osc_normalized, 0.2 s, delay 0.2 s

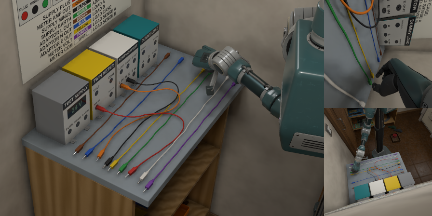R 305 -613 42, -21 -68 -70, 95 -32 2, 8, tips 15 30 125, 15 63 126, 6 44 74, -10 40 66, -22 39 60. Base. Camera 216 921 1104, 12 -76 -63, -98 -20 6

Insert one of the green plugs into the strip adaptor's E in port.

[0.009, -0.013, -0.086, 0.000, 0.000, -0.021, 0.83, 0.000, 0.000, 0.000, 0.000, 0.000, 0.000, 0.000, 0.000, 0.000, 0.000, 0.000, 0.000, 0.000, 0.000, 0.000, 0.000, 0.000, 0.000]
